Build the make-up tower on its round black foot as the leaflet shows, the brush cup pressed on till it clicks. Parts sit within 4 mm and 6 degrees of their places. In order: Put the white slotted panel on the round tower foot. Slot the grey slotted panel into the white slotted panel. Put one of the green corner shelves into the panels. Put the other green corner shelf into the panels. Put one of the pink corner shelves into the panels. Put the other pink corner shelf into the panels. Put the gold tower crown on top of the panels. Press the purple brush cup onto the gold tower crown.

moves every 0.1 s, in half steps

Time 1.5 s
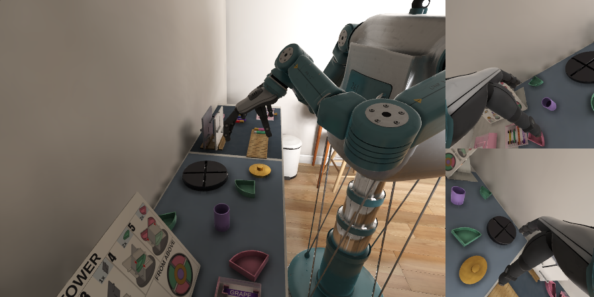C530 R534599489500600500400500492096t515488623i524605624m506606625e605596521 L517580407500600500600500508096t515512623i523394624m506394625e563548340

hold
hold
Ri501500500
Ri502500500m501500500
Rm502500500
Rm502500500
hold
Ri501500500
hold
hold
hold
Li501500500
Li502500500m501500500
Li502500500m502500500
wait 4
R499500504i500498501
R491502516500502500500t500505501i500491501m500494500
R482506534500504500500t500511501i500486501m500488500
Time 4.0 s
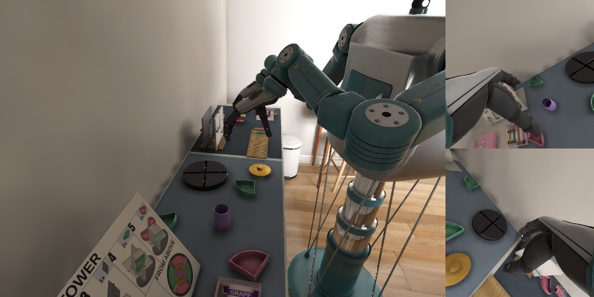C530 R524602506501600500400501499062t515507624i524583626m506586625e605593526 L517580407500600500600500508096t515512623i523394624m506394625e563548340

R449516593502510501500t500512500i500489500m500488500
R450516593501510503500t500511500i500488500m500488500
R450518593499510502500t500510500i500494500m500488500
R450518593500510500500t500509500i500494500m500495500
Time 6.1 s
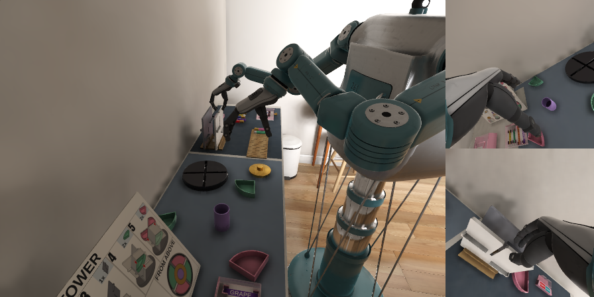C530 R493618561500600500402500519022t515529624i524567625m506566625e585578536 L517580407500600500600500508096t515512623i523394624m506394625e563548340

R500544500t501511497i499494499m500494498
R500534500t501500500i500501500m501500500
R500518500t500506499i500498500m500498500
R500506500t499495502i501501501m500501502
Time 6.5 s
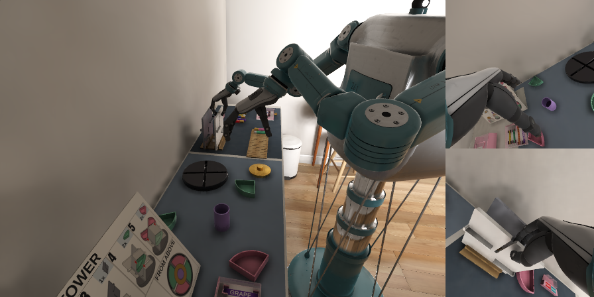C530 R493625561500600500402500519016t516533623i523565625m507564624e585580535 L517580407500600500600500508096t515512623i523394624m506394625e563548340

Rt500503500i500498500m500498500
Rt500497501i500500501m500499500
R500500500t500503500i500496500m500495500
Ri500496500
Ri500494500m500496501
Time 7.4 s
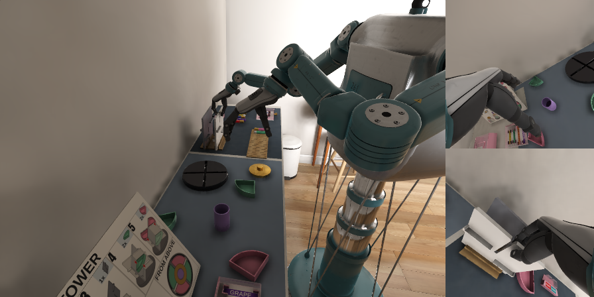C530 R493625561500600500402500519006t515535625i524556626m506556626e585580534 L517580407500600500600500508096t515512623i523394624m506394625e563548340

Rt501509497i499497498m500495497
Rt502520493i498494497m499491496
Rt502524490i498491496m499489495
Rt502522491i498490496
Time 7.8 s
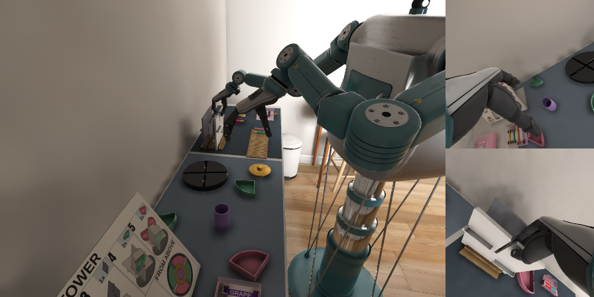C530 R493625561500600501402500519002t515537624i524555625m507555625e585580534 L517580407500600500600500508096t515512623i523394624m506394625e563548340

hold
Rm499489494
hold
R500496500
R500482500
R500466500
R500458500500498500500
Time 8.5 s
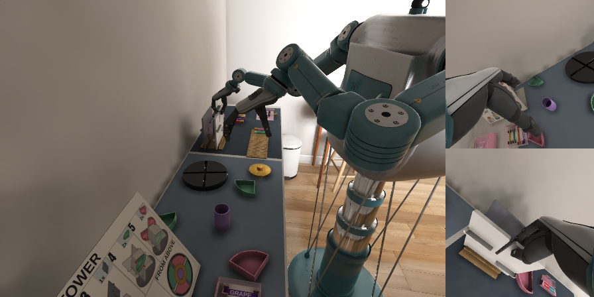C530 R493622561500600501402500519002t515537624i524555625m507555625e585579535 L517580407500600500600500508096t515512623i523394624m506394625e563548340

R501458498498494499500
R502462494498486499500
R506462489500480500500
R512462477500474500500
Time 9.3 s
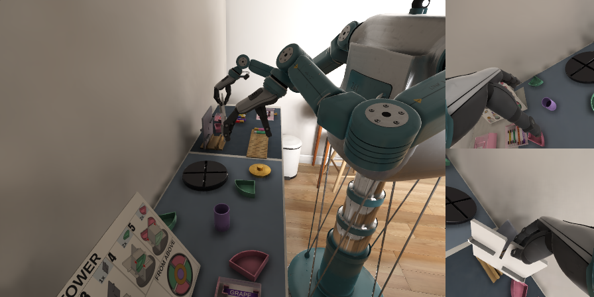C530 R499606551500600500401500486002t516537624i524555625m507555625e589576541 L517580407500600500600500508096t515512623i523394624m506394625e563548340

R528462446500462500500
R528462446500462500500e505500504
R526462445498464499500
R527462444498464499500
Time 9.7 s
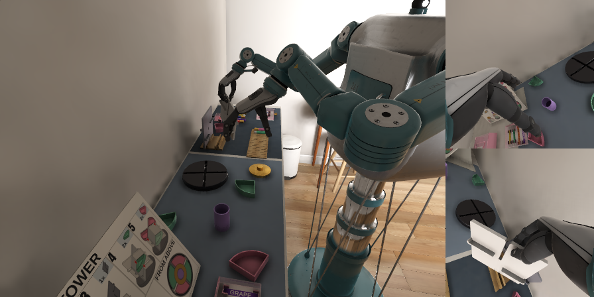C530 R505598540500600500408500460002t516537624i524555625m507555625e591576542 L517580407500600500600500508096t515512623i523394624m506394625e563548340

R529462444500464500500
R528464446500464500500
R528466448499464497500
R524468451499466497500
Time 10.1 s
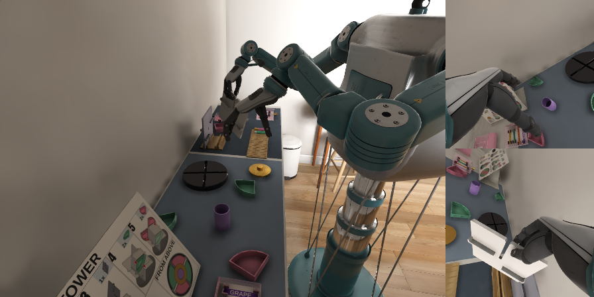C530 R511591528500600500422500437002t516537624i524555625m507555625e590575543 L517580407500600500600500508096t515512623i523394624m506394625e563548340

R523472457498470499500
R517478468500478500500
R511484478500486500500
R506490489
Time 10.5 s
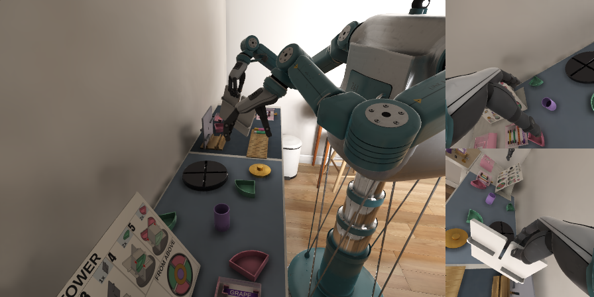C530 R514586521500600501434500425002t516537624i524555625m507555625e589574543 L517580407500600500600500508096t515512623i523394624m506394625e563548340

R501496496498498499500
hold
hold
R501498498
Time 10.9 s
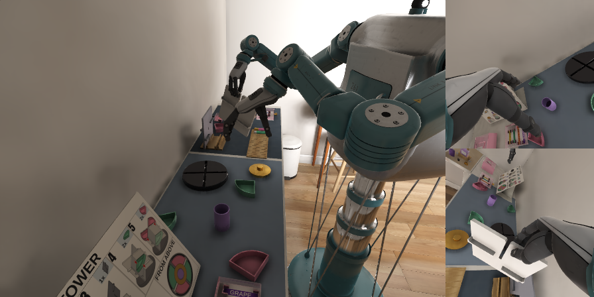C530 R515586520500600500435500424002t516537624i524555625m507555625e588574543 L517580407500600500600500508096t515512623i523394624m506394625e563548340

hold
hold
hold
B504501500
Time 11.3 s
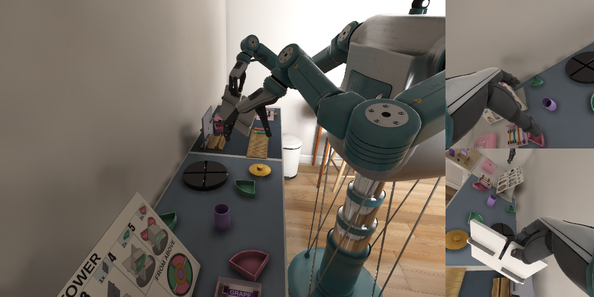C530 R515586520500600500435500424002t516537624i524555625m507555625e588574543 L517580407500600500600500508096t515512623i523394624m506394625e563548340

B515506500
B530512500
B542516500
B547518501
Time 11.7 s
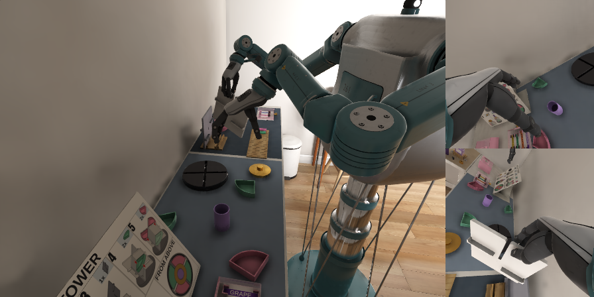C530 R504585515500600500435500424002t516537624i524555625m507555625e577574538 L506580402500600500600500508096t515512623i523394624m506394625e552548335

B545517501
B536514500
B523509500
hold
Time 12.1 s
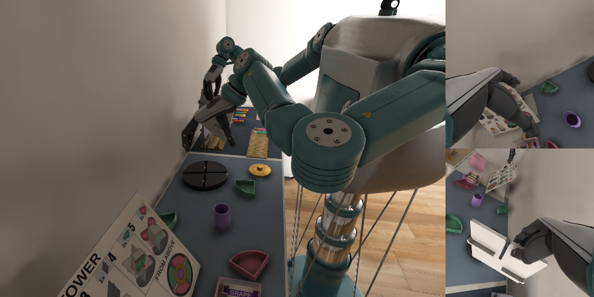C530 R488586507500600500435500424002t516537624i524555625m507555625e561574530 L490580394500600500600500508096t515512623i523394624m506394625e536548327

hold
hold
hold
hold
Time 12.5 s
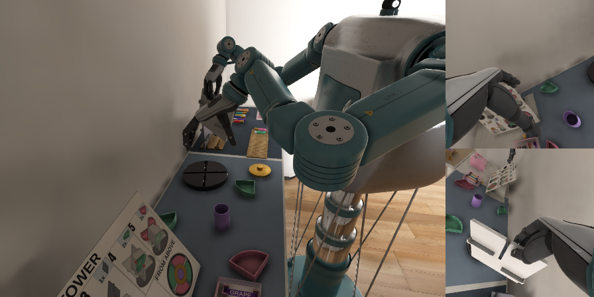C530 R488585507500600500435500424002t516537624i524555625m507555625e562574530 L491580394500600500600500508096t515512623i523394624m506394625e537548327

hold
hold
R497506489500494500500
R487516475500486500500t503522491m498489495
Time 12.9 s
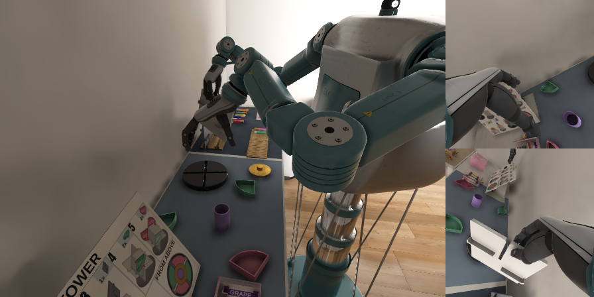C530 R488586506500600500436500423002t516537624i524555625m507555625e561574530 L490580394500600500600500508096t515512623i523394624m506394625e536548327

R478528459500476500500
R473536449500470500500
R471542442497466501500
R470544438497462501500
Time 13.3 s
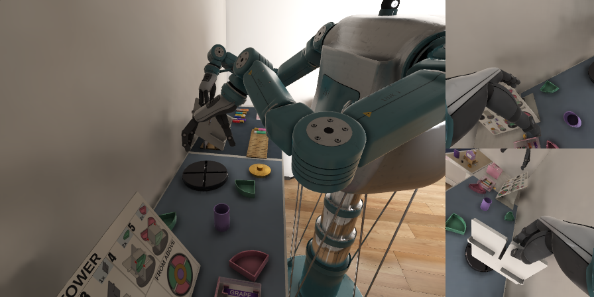C530 R482594496500600499453499412002t516537624i524555625m505554625e554575524 L490580394500600500600500508096t515512623i523394624m506394625e536548327

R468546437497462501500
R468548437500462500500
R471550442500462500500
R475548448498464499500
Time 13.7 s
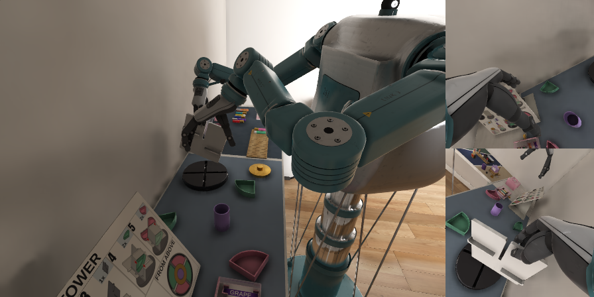C530 R476604483501600498480499402002t516537624i524555625m505554625e544574514 L490580394500600500600500508096t515512623i523394624m506394625e536548327

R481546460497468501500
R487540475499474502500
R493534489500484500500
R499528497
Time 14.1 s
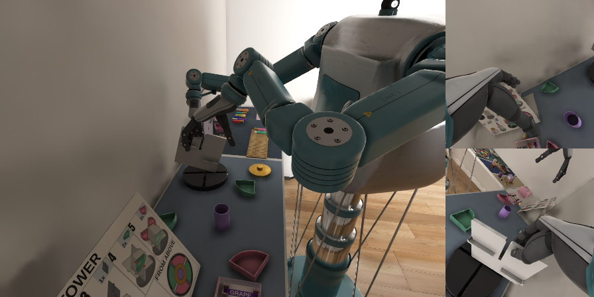C530 R473613477501600497499497400002t516537624i524555625m505554625e538572507 L490580394500600500600500508096t515512623i523394624m506394625e536548327

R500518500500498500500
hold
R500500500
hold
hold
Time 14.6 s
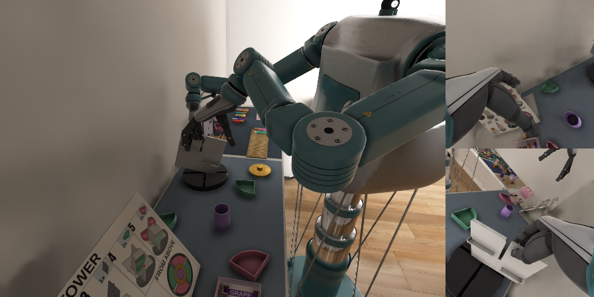C530 R473616477502600497500497400002t515537624i524555625m505554625e538572506 L490580394500600500600500508096t515512623i523394624m506394625e536548327

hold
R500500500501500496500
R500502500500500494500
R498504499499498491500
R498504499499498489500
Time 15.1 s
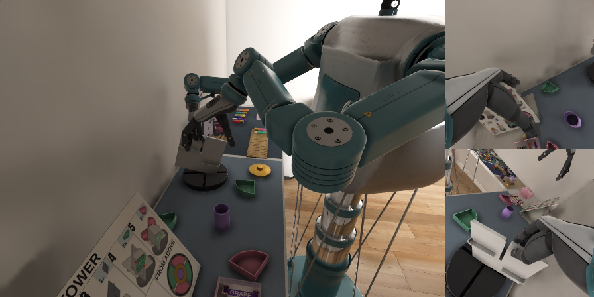C530 R473617477506600497501497400002t515537624i524555625m505554625e536571505 L490580394500600500600500508096t515512623i523394624m506394625e536548327

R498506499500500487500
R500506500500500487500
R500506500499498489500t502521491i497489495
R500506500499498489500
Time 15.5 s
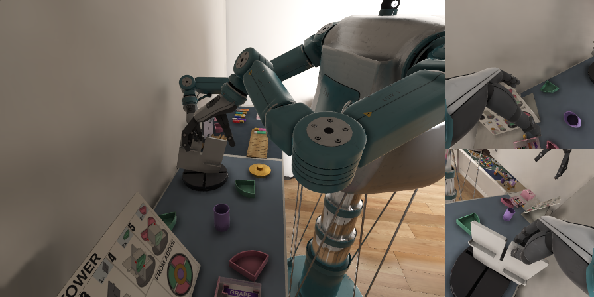C530 R473618477514599497502496400002t515537624i524555625m505554625e532567501 L490580394500600500600500508096t515512623i523394624m506394625e536548327

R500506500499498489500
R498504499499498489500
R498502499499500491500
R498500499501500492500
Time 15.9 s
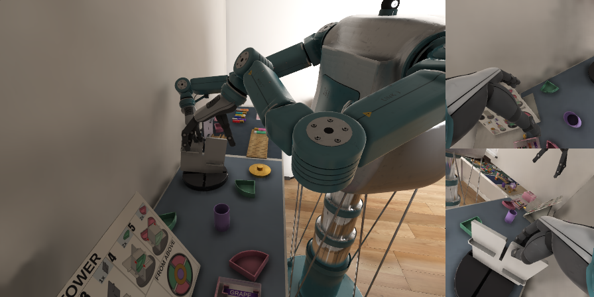C530 R473619477522598496502495400002t515537624i523555625m505554625e526560497 L490580394500600500600500508096t515512623i523394624m506394625e536548327

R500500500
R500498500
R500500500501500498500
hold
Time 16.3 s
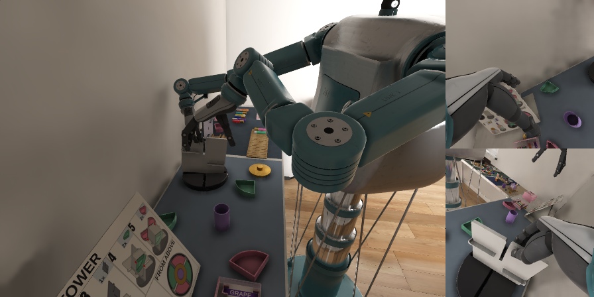C530 R473619477524597496502496400002t515537624i523555625m505554625e524556494 L490580394500600500600500508096t515512623i523394624m506394625e536548327

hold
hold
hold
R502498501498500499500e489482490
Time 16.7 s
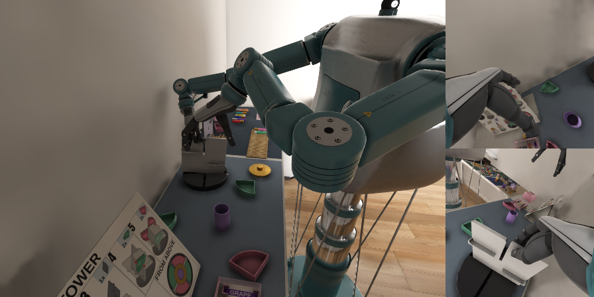C530 R473619477524597497502496400002t515537624i523555625m505554625e523555494 L490580394500600500600500508096t515512623i523394624m506394625e536548327

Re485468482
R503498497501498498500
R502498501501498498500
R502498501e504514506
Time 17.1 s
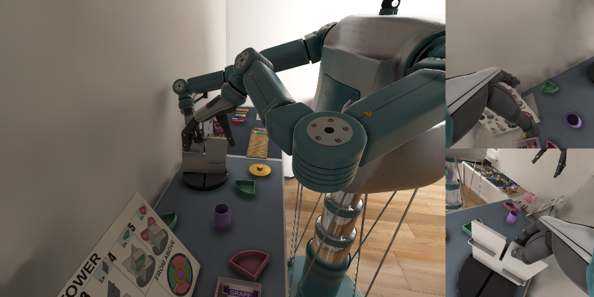C530 R474619477525597496503495400002t515537624i523555625m505554625e522551492 L490580394500600500600500508096t515512623i523394624m506394625e537548327

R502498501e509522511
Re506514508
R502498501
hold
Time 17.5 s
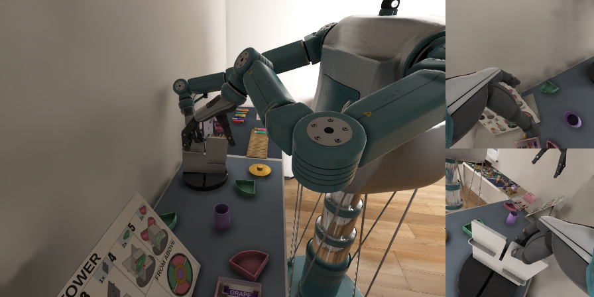C530 R474619477525597496503495400002t515537624i523555625m505554625e523554493 L490580394500600500600500508096t515512623i523394624m506394625e536548327

hold
hold
R504504499
R508510501
R508508502501500503500
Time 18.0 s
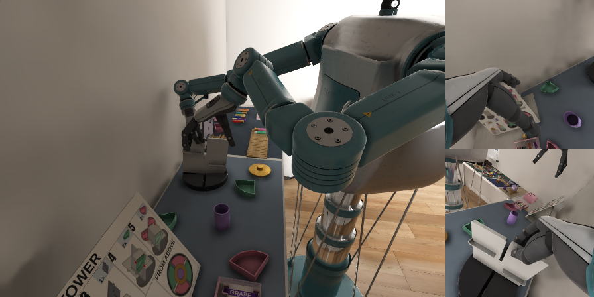C530 R475620477526597496503495400002t515537624i523555625m505554625e525558495 L490580394500600500600500508096t515512623i523394624m506394625e536548327

R504502501501500504500
R503500499501502504500
R502500501501502504500
R502500501500500506500
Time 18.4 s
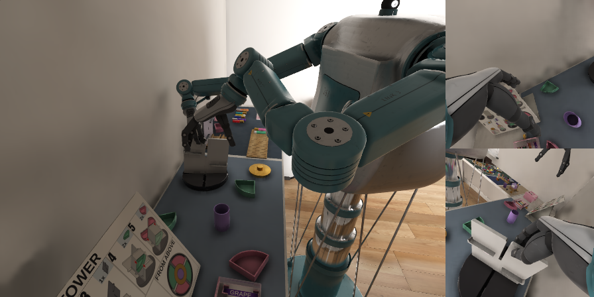C530 R475621477522597497503496400002t515537624i523555625m505554625e529564498 L490580394500600500600500508096t515512623i523394624m506394625e536548327

R502500501500500506500
R500500500500500506500
hold
R500502500501500504500
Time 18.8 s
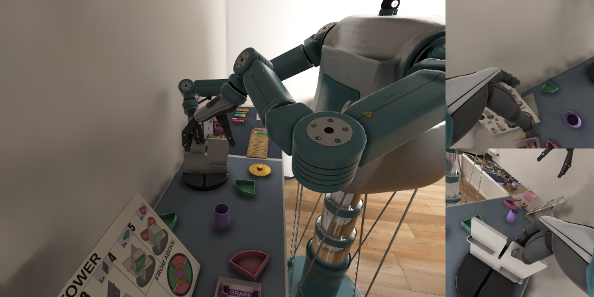C530 R475621477518598497503496400002t515537624i523555625m505554625e531566500 L490580394500600500600500508096t515512623i523394624m506394625e536548327

R498502499500500506500
R498502499500500506500
R498502499500500506500t501521492m500488494
R497502501500500506500
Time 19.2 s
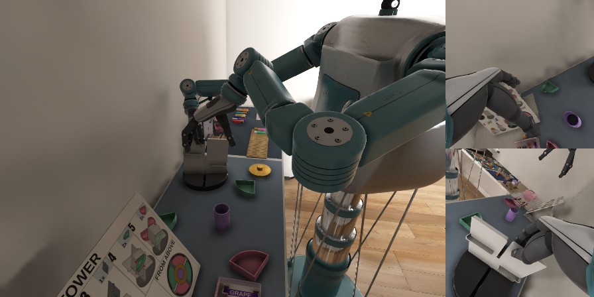C530 R475621477515599497503496400002t515537624i523555625m505554625e533568501 L490580394500600500600500508096t515512623i523394624m506394625e536548327

R497502501500500506500
R497502501
R498502499501502504500
hold
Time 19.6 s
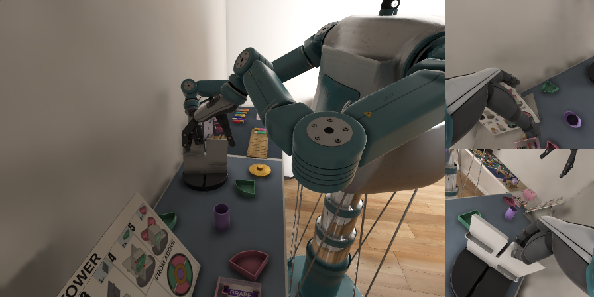C530 R474622477511599497503497400002t514537624i523554625m505554625e534570502 L490580394500600500600500508096t515512623i523394624m506394625e536548327

hold
R499500502499500502500
Rt502522491i499491496m501488493
hold
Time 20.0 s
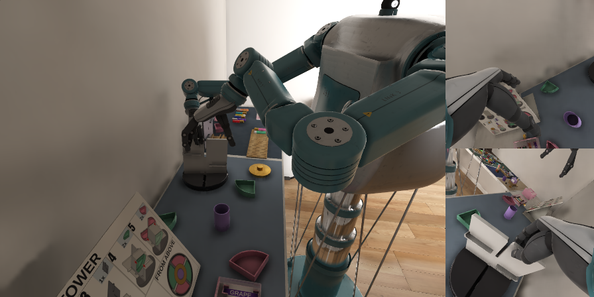C530 R474622477510599497503496400002t514537624i523554625m506554625e534570502 L490580394500600500600500508096t515512623i523394624m506394625e536548327

hold
R496504499501500498500m498489494
R494506500499500496500
R493506502499500496500
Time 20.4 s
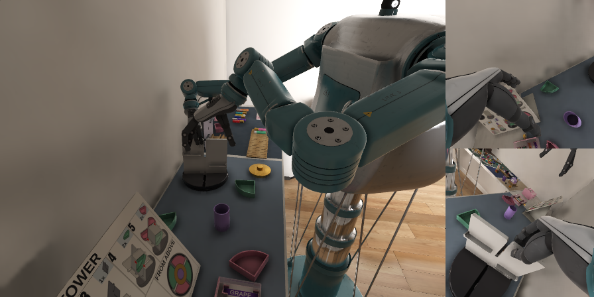C530 R473622477511599496502496400002t515537624i524554624m508554625e533568501 L490580394500600500600500508096t515512623i523394624m506394625e536548327

R496506501501500496500t501517494i498493498m498492496
R498504499t500506498i499498499m499497498
R500502500501500498500t500499500i500501500m501500500
Rt500499500m501501500
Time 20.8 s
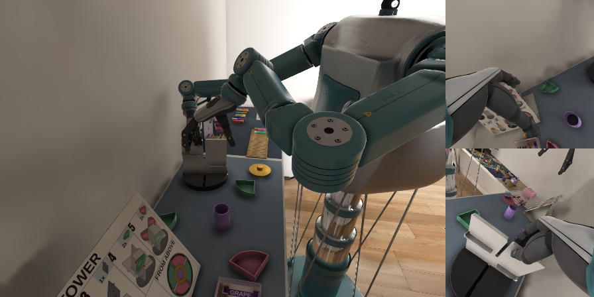C530 R472623477513599497502497400004t515536624i524555625m507555626e530566499 L490580394500600500600500508096t515512623i523394624m506394625e536548327

Rt500498500i500502500m501502500
Rt500498500i500502500m500502500
Rt501495500i500506500m500507500
Ri500506500m499508499
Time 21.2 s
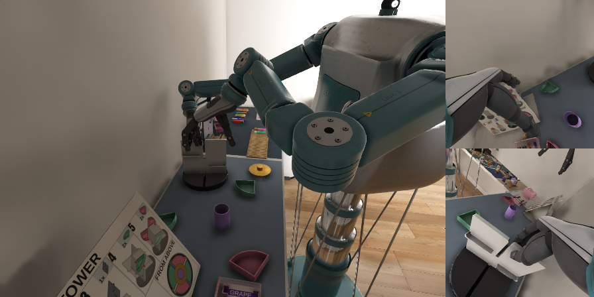C530 R472623477514599497502497400011t515532624i524559625m508559626e530566499 L490580394500600500600500508096t515512623i523394624m506394625e536548327

hold
Rt500499500m499502500
hold
hold
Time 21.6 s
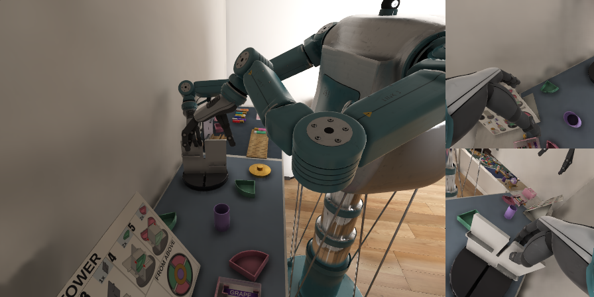C530 R472623477514599497502497400019t515530624i524563625m507564625e530566499 L490580394500600500600500508096t515512623i523394624m506394625e536548327

Ri500501501
hold
hold
hold
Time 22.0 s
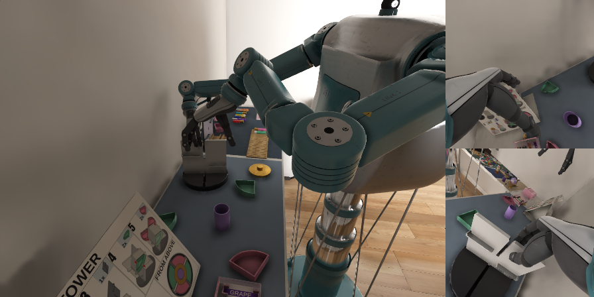C530 R472623477514599497502497400019t515529624i524564626m507564625e530566499 L490580394500600500600500508096t515512623i523394624m506394625e536548327

hold
hold
hold
hold
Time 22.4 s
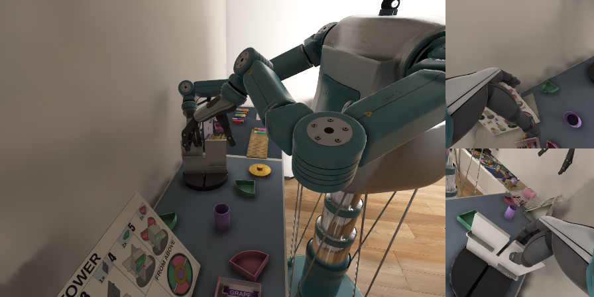C530 R472623477514599497502497400019t515529624i524564626m507564625e530566499 L490580394500600500600500508096t515512623i523394624m506394625e536548327

hold
R500482500
R500464500t500498500i500502500m499503500
R501458504500506500500t500495500i500505500m499505500
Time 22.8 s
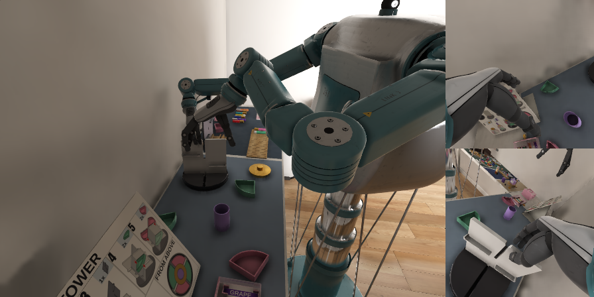C530 R472619477513599497502497400020t515529624i524564626m507565625e531566501 L490580394500600500600500508096t515512623i523394624m506394625e536548327

R501462511499514502500
R503468530499526502500
R506476552501540503500t500499500
R507482576501550503500
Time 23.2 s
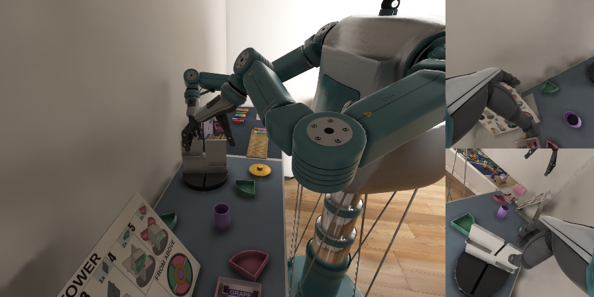C530 R473612483511599495484497401029t515525624i524569626m506569625e537570508 L490580394500600500600500508096t515512623i523394624m506394625e536548327

R506488590501556504500
R507494599503560505500
R509496602503560503500
R507498606504558501500
